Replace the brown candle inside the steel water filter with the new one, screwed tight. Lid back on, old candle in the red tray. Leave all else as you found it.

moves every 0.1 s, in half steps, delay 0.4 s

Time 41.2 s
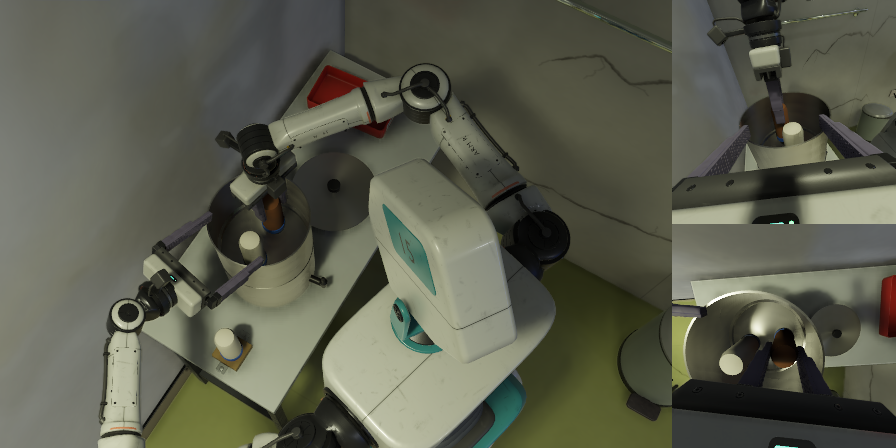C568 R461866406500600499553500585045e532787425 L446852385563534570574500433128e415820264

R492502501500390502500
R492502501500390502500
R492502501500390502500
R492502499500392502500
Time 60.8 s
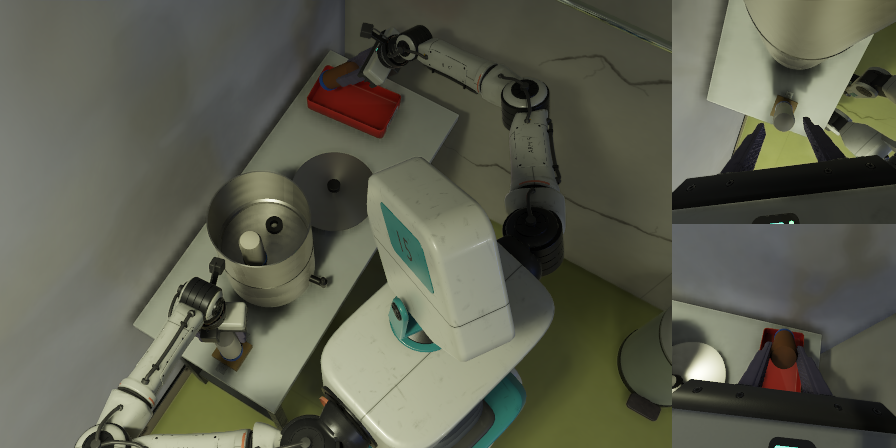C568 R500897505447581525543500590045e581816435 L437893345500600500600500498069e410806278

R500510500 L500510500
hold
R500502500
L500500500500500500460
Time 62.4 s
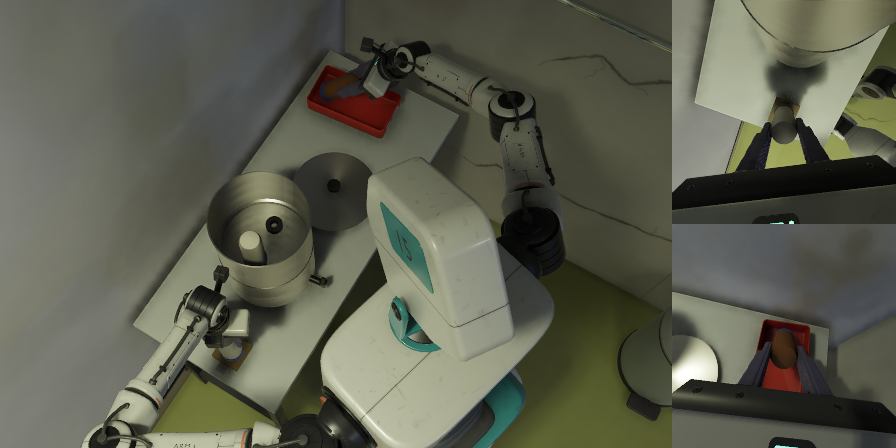C568 R500906505446580526543500590045e579821433 L437901345500600500600500498045e411810279

R521530488
R520530488
R517530492
R519530492
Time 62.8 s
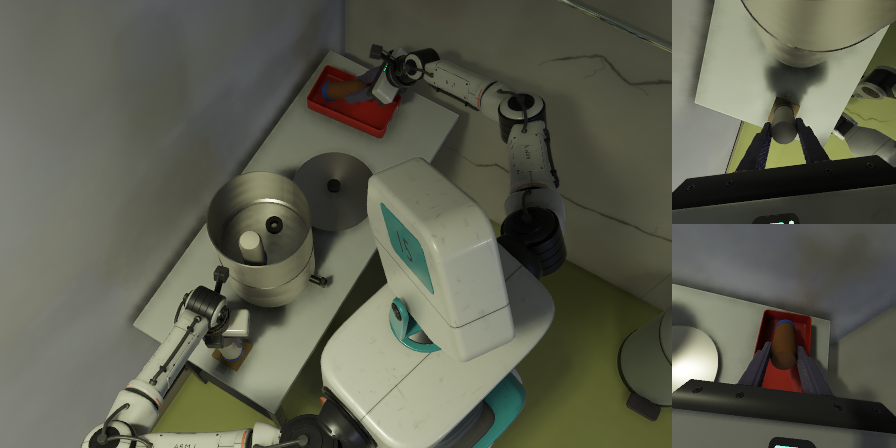C568 R506910502446580526543500590045e583822432 L437901345500600500600500498045e411810279

R517534494
R513532495
R508528497
R506520497
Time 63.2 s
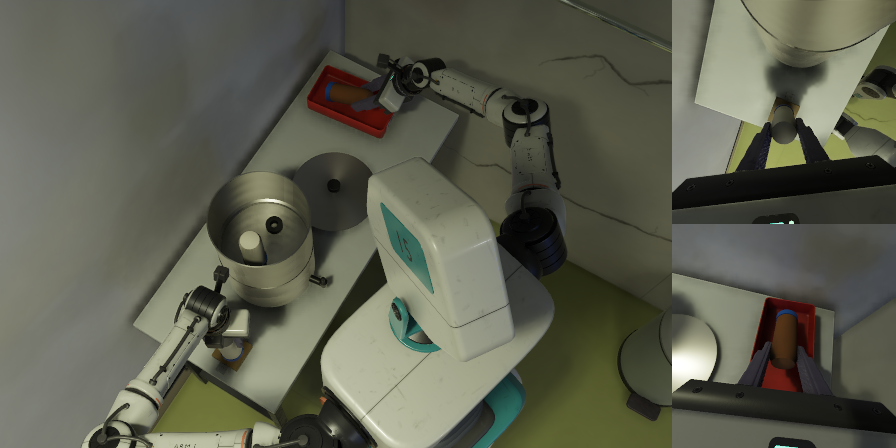C568 R509916500446580525543500590045e585825431 L437901345500600500600500498045e411810279

hold
hold
hold
hold
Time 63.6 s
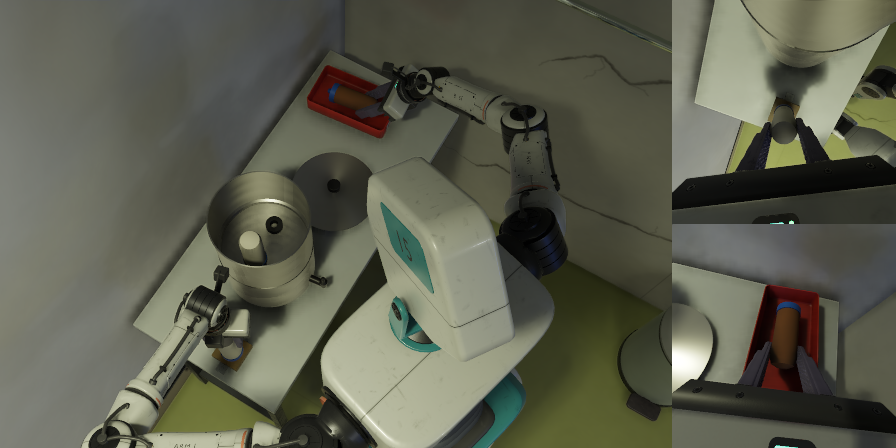C568 R511921499446580526543500590045e585828429 L437901345500600500600500498045e411810279

R502504500500500498510
hold
R502502500498500498500
hold
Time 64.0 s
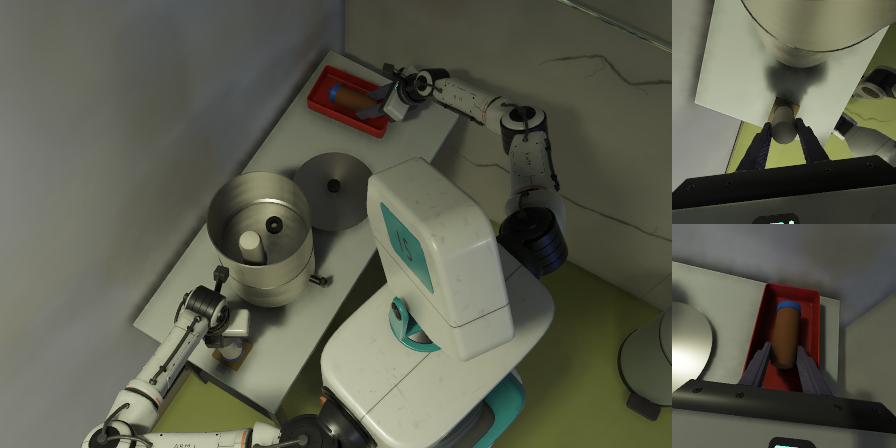C568 R511921499446580525543500590045e585828429 L437901345500600500600500498045e411810279

R498492502 L500494500
R500484500 L500486500
R502468498 L500466500
R505452495500498500500 L500444500e495468493
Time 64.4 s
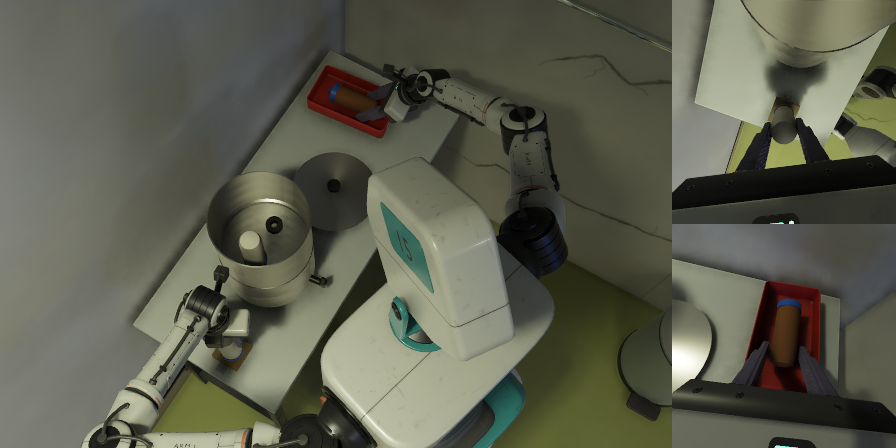C568 R512922499447581525543500590055e585828429 L437901345500600500600500498045e411810279

R499438488498494500500 L498422500500496500500
R491432477496486498500 L500406500500490500500
R480432461494478497500 L500398500500476500500
R470432450492470497500 L500394500498460500500
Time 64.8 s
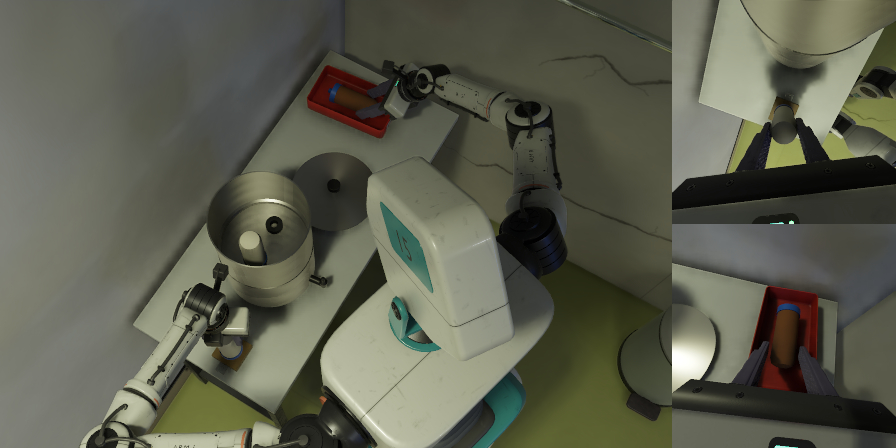C568 R512915498447581525542500591055e589823431 L437894345500600501600500498045e410806277

R459432439490462499500 L500394500498448500500
R450432432490458501500e494490503 L500394500498442500500e500452500
R448432427490456503540e477482511 L500396500500438500500e502450498
R448430425489454505540 L500394500500438500500
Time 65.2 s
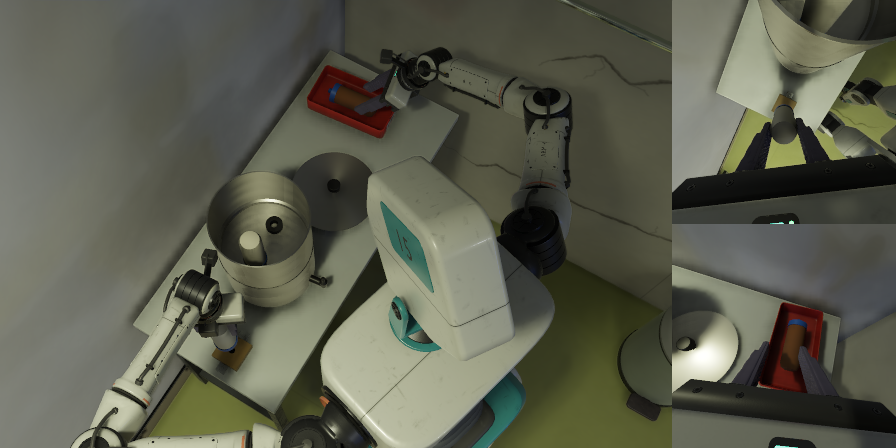C568 R508900491445583514528503596055e594815433 L437872345500600501599500517045e409798275

R448428427489454507540 L500396500500438500500
R450432428487454507540 L500398502500438498500
R450430428489454509540 L503406510498438498500
R450430428488456513533 L507420525498438500500
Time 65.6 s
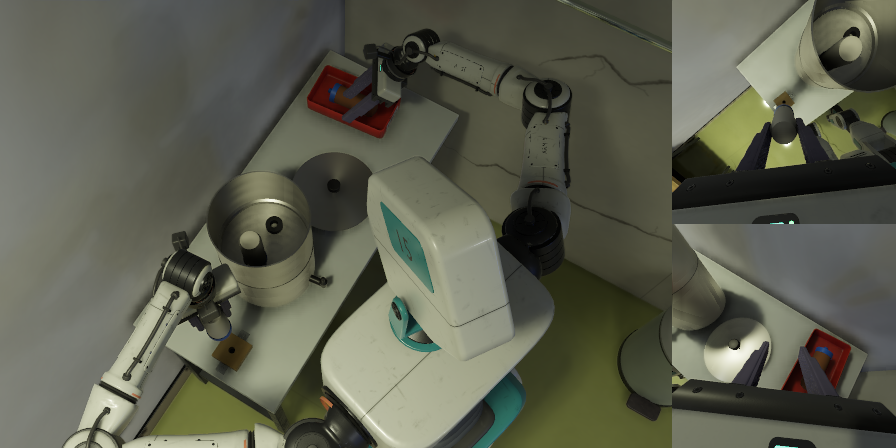C568 R497885475443582489495510599055e590811435 L437849345499600501581500559045e409788275

R450430428488458515500 L515440542500438502500e511454548
R450428428488458515500 L523462561500438500500e515458562
R452428428488458517500 L529482578500438500500
R452426430486460518500 L532498590502438500500
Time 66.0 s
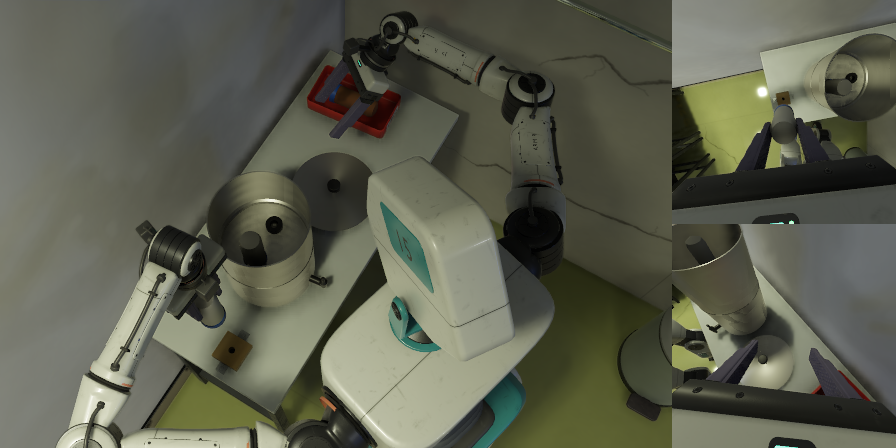C568 R485868457447575460457517589095e580810436 L438827348500600500540500592045e410778280

R454434426486460520500 L535504597502438500500
R455440422485462522500 L537506599502438500500
R457456416485464524500 L536506601502438500500
R462474411485464526500 L536508601502438502500
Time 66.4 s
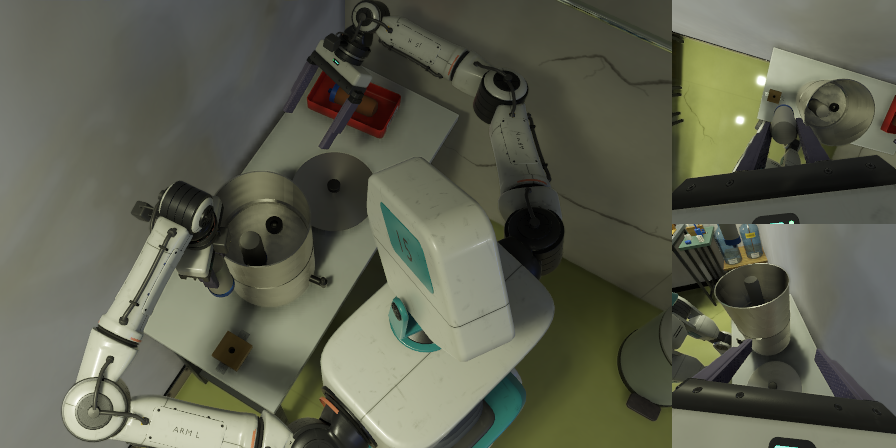C568 R476854444452565441433517572128e566808436 L444823363500600499500501600045e415771296

R468494410485468524500 L535508599502438502500e557488581
R475506419485474522500 L533506595502440500500e560490573
R483518438490480517500 L527504580504452500500
R489528460493488511500 L518506554504468500500
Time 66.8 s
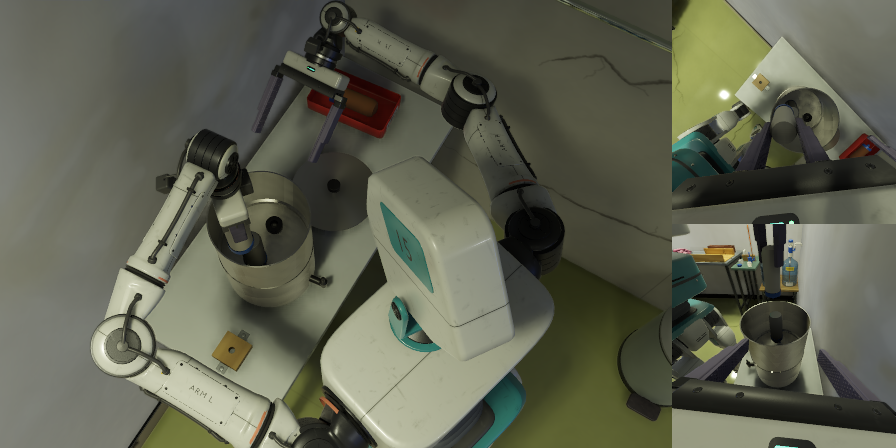C568 R465844423463547420411508545128e552810433 L453825388500600498449501586045e424768317

R494534479 L509504529502482500500
R497534494 L503500512500492500500
R500534500500500500500
R500530500
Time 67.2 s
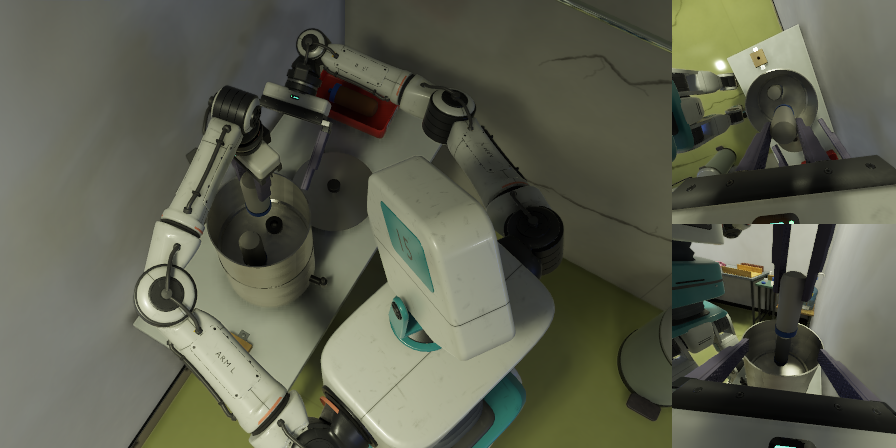C568 R462847411469538413406500534128e546816429 L458826402500600499426501567045e436767331

R500526500
R500532500
hold
R500534500 L498502502500500500500
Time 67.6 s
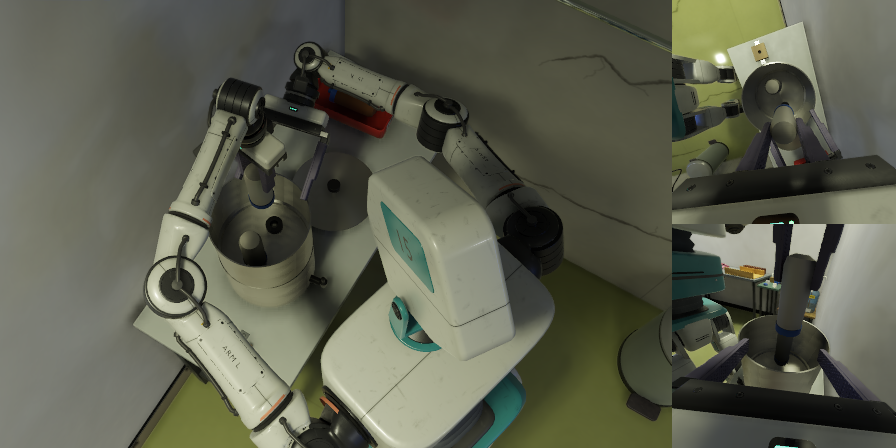C568 R462852411469535412406500533128e543818427 L459825403500600499424500564045e437768332

hold
hold
hold
hold
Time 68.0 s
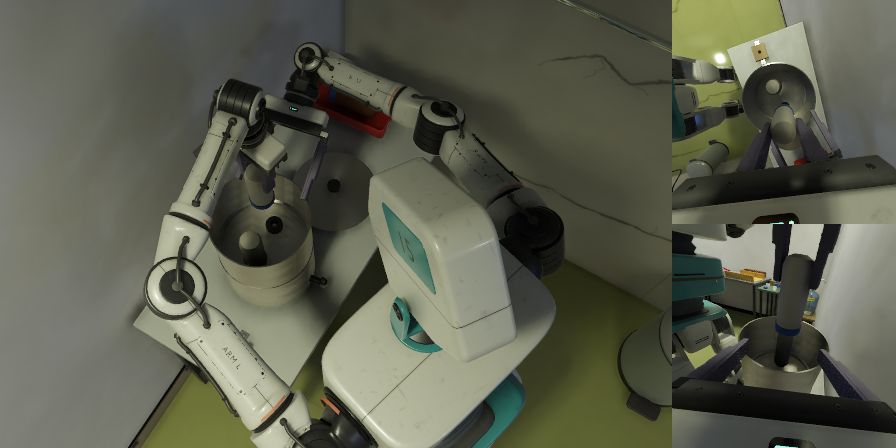C568 R462852411469534411406500533128e542818426 L459826403500600500424500564045e437768332

L496500504
hold
hold
hold
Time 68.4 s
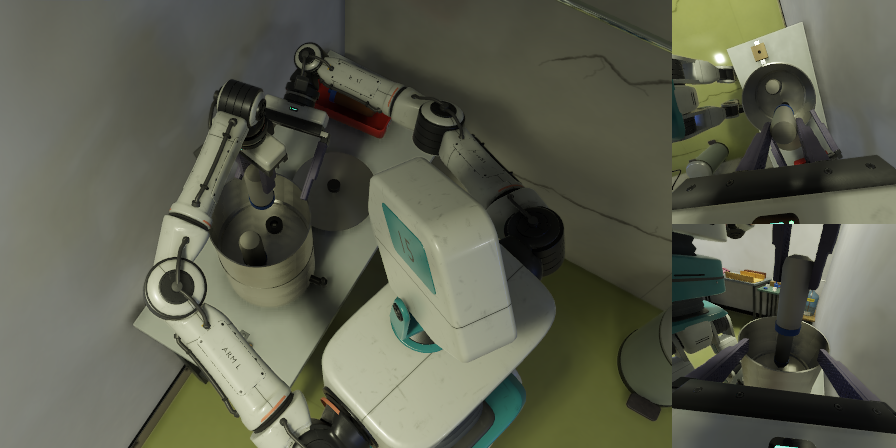C568 R462852411469534411406500533128e542818426 L459826403500600500424500564045e437768332

L499514506500498500500
R500536500 L501532508500494500500
R500538500 L505558513500488500500
R500540500 L508578515500484498500
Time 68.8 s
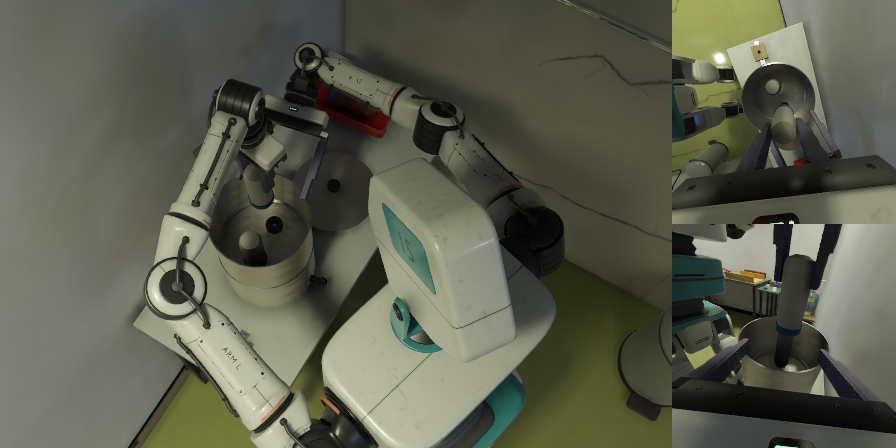C568 R462852411469534411406500533128e542818426 L458826403500600500424500564045e437768332

L506590515500488498500
L503594510500492500500e497536508
R500542500 L501590506
L500582504
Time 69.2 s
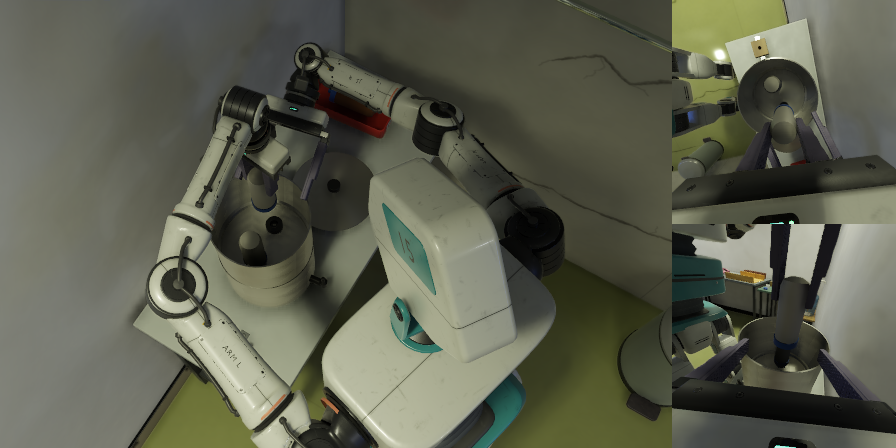C568 R462852411469533411406500533128e542818426 L460839406500600500418500557045e437773334

L498568502
L498552502
L496536502
L498524502
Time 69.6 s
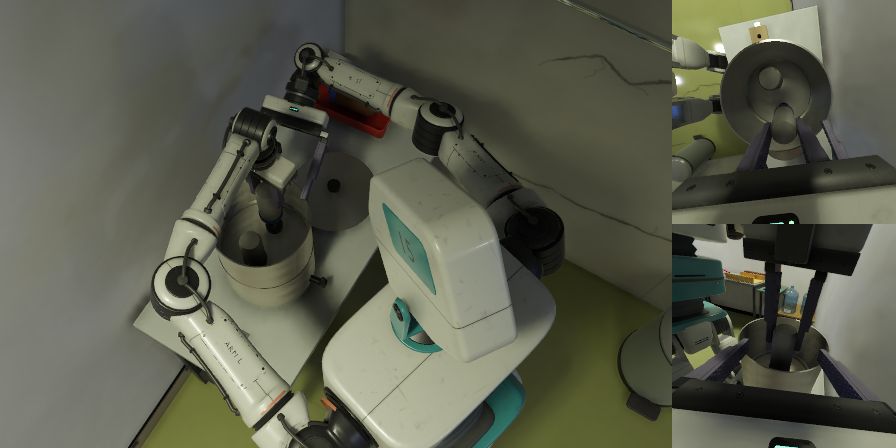C568 R462852411469533411406500533128e541819426 L461856406500600500416500555045e436782336

L498514504
L496510502500500502500
L496512502
hold
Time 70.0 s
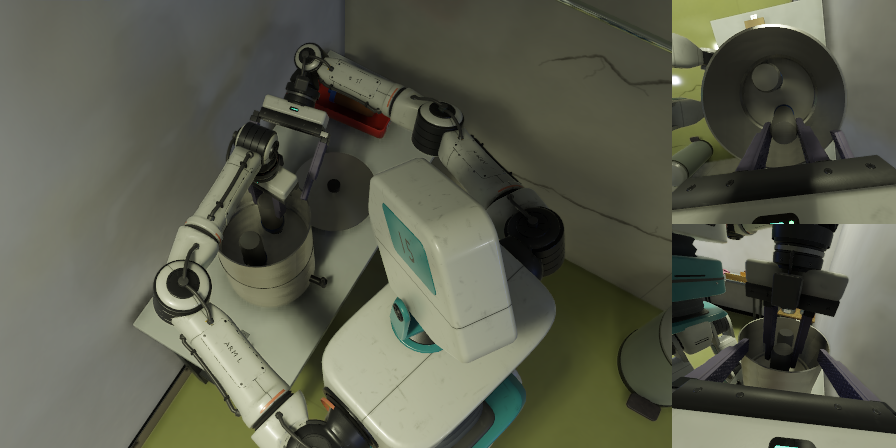C568 R462852411469533411406500533128e541819426 L461865406501600500417501555045e436787336

hold
L496512502500516502500
L496514502500536502500
L496514502500566502500e500504500
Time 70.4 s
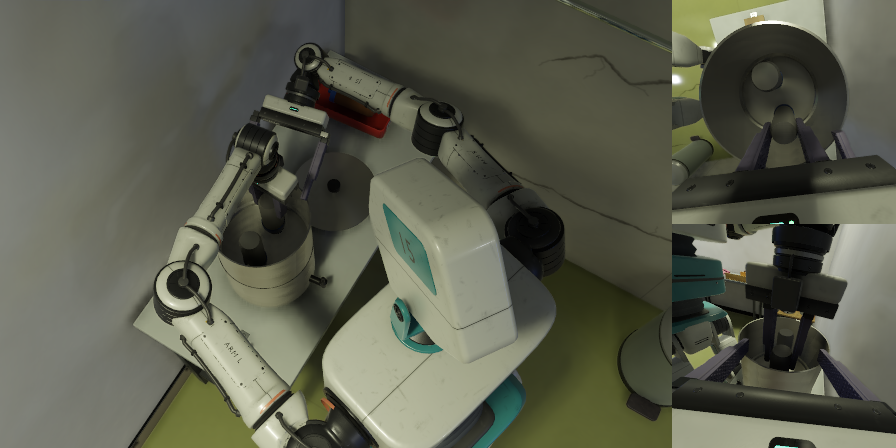C568 R462852411469533411406500533128e541818426 L461865406501600500417500555045e436787337

L496514502500594502500e500504500
L496514502500608502500e498506498
L496514502500612500500e500510502
L496514504502612500500e496510498
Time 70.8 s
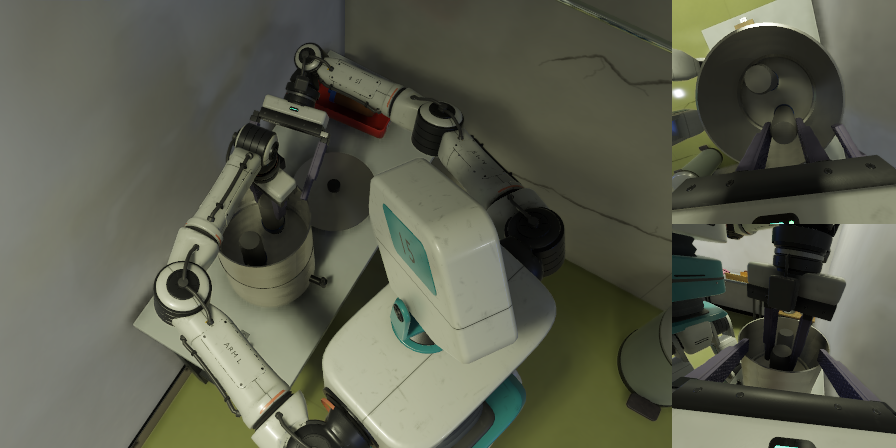C568 R462852411469533411406500533128e541819426 L461865406501600500434500575045e436788337

L496514504502612500500e496508498
L496512504502610500500
L496512504502610500500
L496512504502612500500
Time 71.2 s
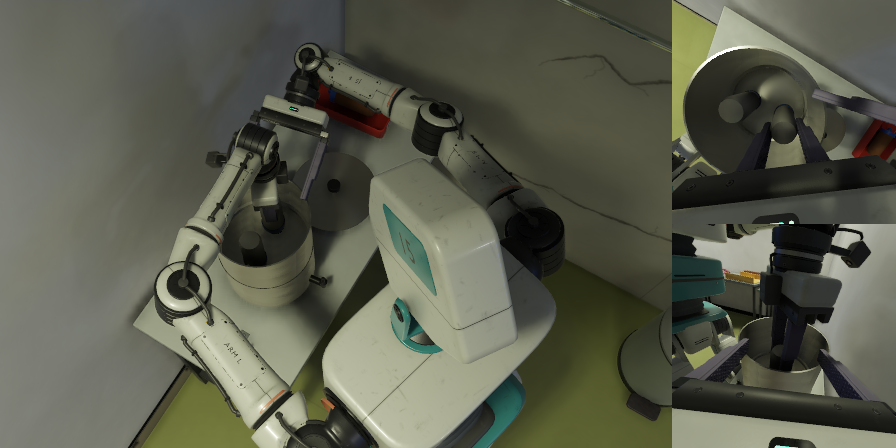C568 R462852411469533411406500533128e541819426 L461865406500600500510500599045e436788337

L498512504502612500500e498504500
L497512506502612500500e496504496
L497512506502612498500e496510498
L497512506502610498500e496506498
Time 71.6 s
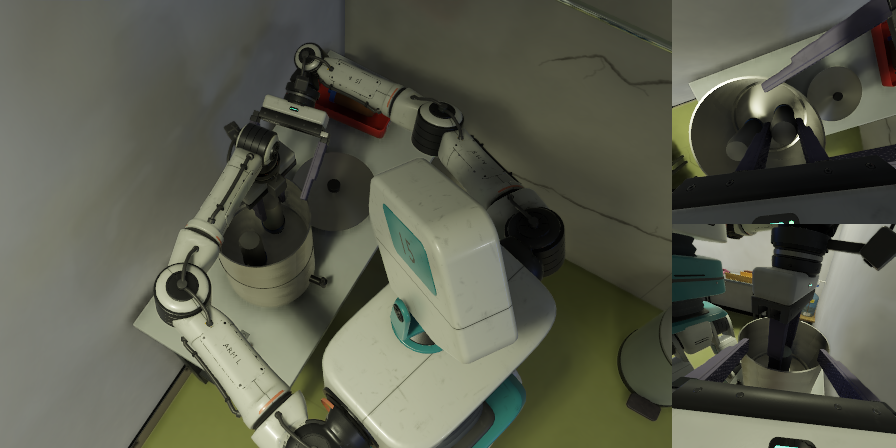C568 R462852411469533411406500533128e541818426 L461865406500600499580500560045e435790337

L497512506502610498500
L499512506500612498500
L499512506500612498500
L500512504500612498500e500506502
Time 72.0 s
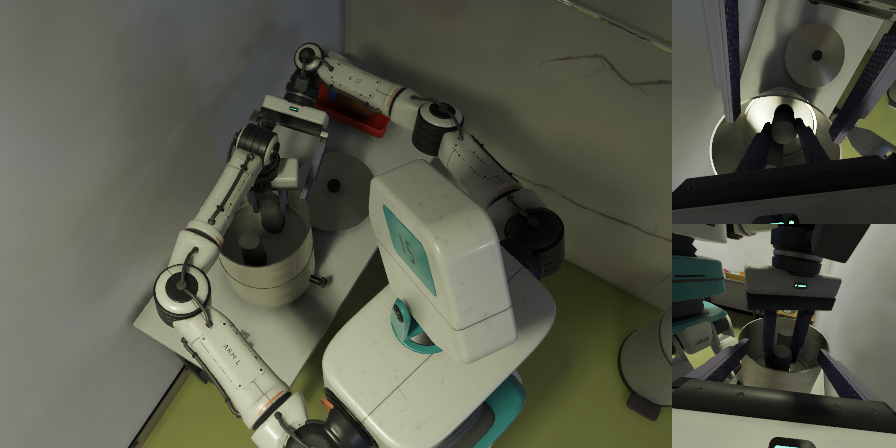C568 R462852411469533411406500533128e541819426 L461865406499600500598500482045e435790336

L500510504500612498500e498500498
L500510504500612498500e500508502
L500510504500610498500e500510502
L500510504500610498500e500508502
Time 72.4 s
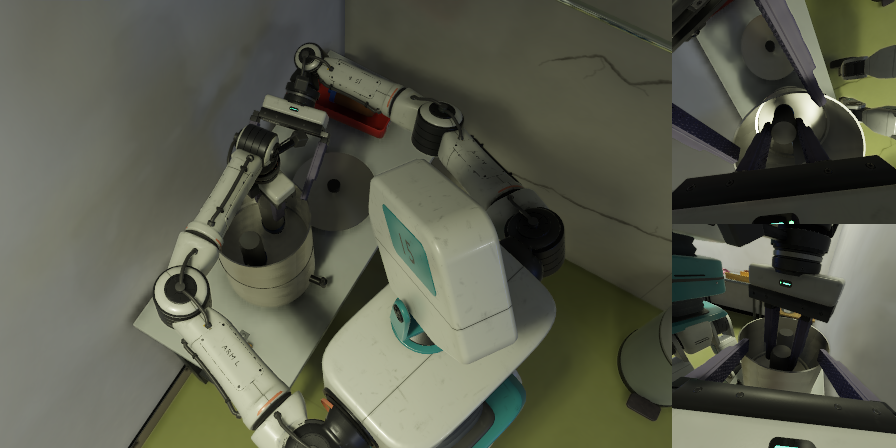C568 R462852411469533411406500533128e541818426 L461865406499600500553500415045e435791336

L500510502500612500500e500506502
L500510502498612500500e502504500
L500510502498612500500e504504504
L500510502498612500500e500506498
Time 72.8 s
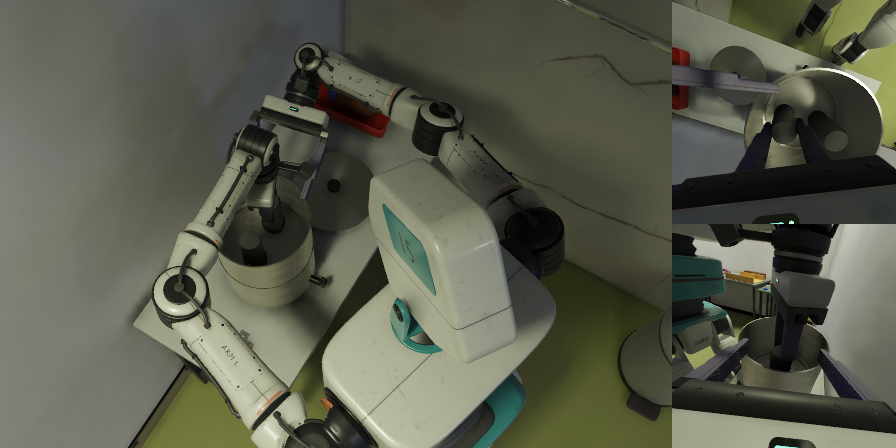C568 R462852411469533411406500533128e541818426 L461865406500600500474500404045e435792336

L500510502498612500500e500506498
L498510502500610500500e500502500
L498510502500604500500
L498508502500566500500
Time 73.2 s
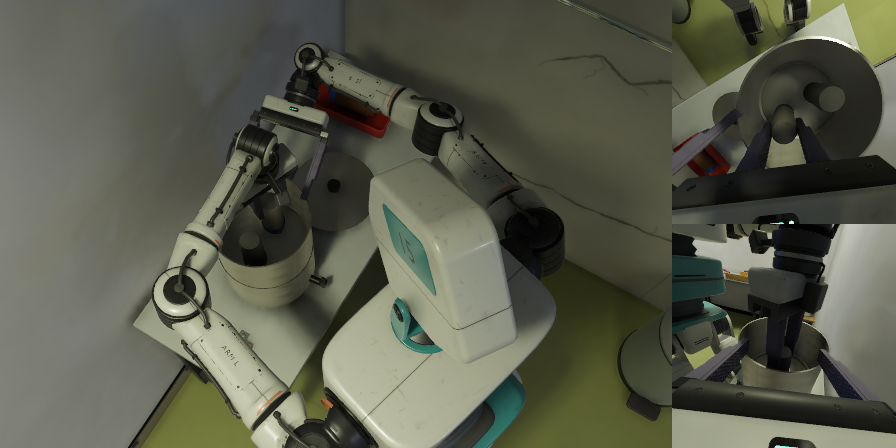C568 R462852411469533411406500533128e541818426 L461865406500600501411500455045e435793336

L498508502500524500500
hold
hold
L498506502500500502512
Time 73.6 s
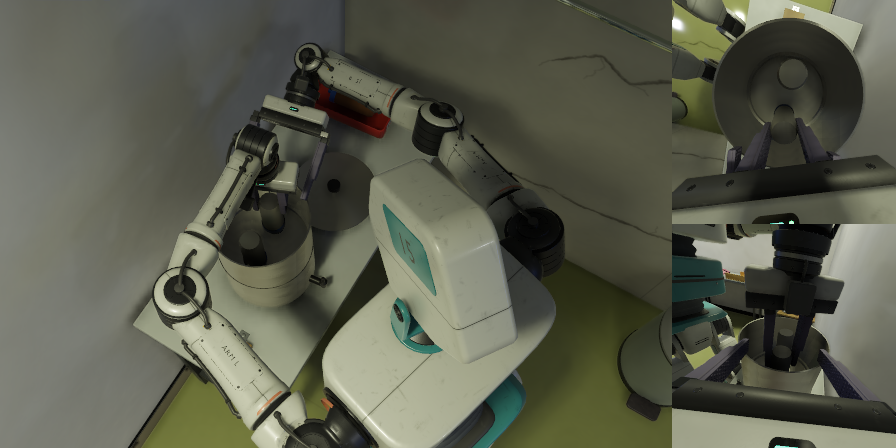C568 R462852411469533411406500533128e542819426 L461865406500600500402500521045e435793336

L498502502
hold
hold
hold
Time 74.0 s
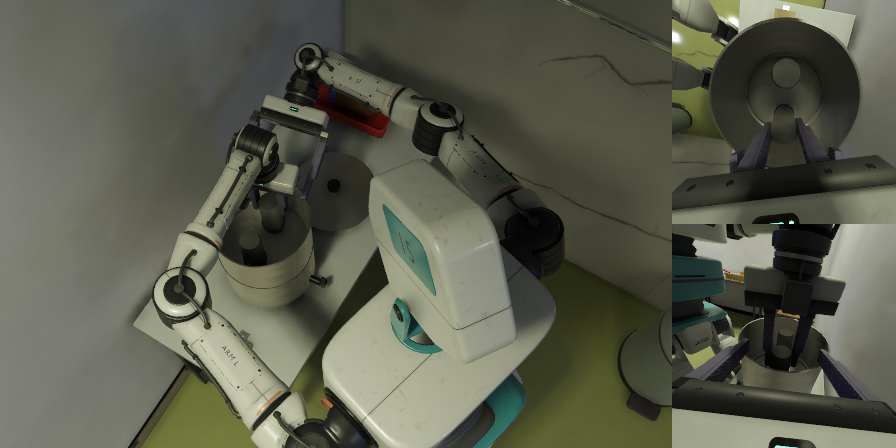C568 R462852411469533411406500533128e542819426 L461866406500600500403500523045e435793336

L498502502500496500500
L498502502498472500500
L496502504498444500500
L498504504500420498500
